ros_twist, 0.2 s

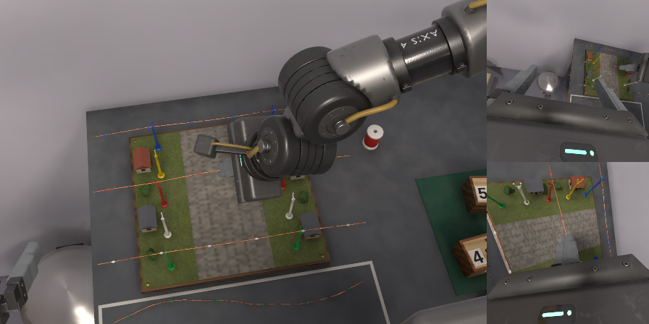R 466 191 948, 37 34 -87, 93 -5 38, 0. L 327 487 1125, 74 -8 -67, -10 -99 1, 110. Camera 101 256 1675, 45 -11 -88, -22 -98 1

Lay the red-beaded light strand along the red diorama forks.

right_twist: {linear: {x: 0.000, y: 0.000, z: 0.000}, angular: {x: 0.00, y: 0.00, z: 0.00}}
right_gripper: {position: 0.002}
left_twist: {linear: {x: 0.000, y: 0.000, z: 0.000}, angular: {x: 0.00, y: 0.00, z: 0.00}}
left_gripper: {position: 0.110}
